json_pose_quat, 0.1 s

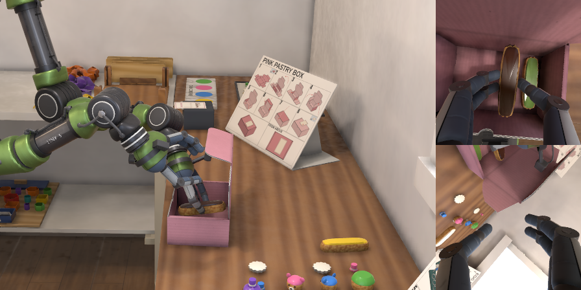R 558 -242 1109, 80 42 -42, -1 72 70, 53, tips 0 -36 146, 12 35 147, -12 35 147. L 576 -79 931, 44 -2 -90, -4 -100 0, 26, tips 0 22 145, 12 -21 147, -12 -21 147. Base. Camera 555 -1640 1690, 4 93 -36, 100 -3 3
{"right": {"position": [0.558, -0.242, 1.109], "rotation": [0.419, 0.163, 0.826, 0.339], "gripper": 0.053, "thumb": [0.000, -0.036, 0.146], "index": [0.012, 0.035, 0.147], "middle": [-0.012, 0.035, 0.147]}, "left": {"position": [0.576, -0.079, 0.931], "rotation": [0.004, 0.974, -0.020, 0.224], "gripper": 0.026, "thumb": [0.000, 0.022, 0.145], "index": [0.012, -0.021, 0.147], "middle": [-0.012, -0.021, 0.147]}, "base": [0.000, 0.000, 0.000]}

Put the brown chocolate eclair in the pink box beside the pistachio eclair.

{"right": {"position": [0.559, -0.242, 1.109], "gripper": 0.054}, "left": {"position": [0.579, -0.079, 0.894], "rotation": [0.000, 0.988, -0.021, 0.151], "gripper": 0.011, "thumb": [0.000, 0.018, 0.144], "index": [0.012, -0.017, 0.145], "middle": [-0.012, -0.018, 0.146]}}
